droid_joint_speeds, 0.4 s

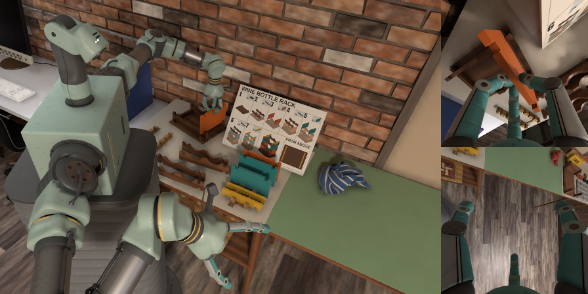R joints 53 82 -25 141 112 -92 137, 408 -306 397, 61 26 -75, 56 -81 18, 142, tips 0 -82 147, 71 41 147, -71 41 147. L joints 96 80 -116 82 -111 83 -68, 393 601 147, 0 1 -100, 71 -71 -1, 5, tips 0 17 146, 6 -5 143, -6 -5 143. Torso joints 498. Base. Camera 323 -710 1020, 7 76 -64, 100 -4 6

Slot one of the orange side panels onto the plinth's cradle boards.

[0.00, 0.00, 0.00, 0.00, 0.00, 0.00, 0.00, 0.00, 0.000, 0.000, 0.000, 0.000, 0.000, 0.000, 0.000, 0.000, 0.000, -0.05, -0.02, 0.00, -0.03, 0.04, -0.07, 0.01, 0.89, 0.000, 0.000, 0.000, 0.000, 0.000, 0.000, 0.000, 0.000, 0.000, 0.000, 0.000, 0.000, 0.000]
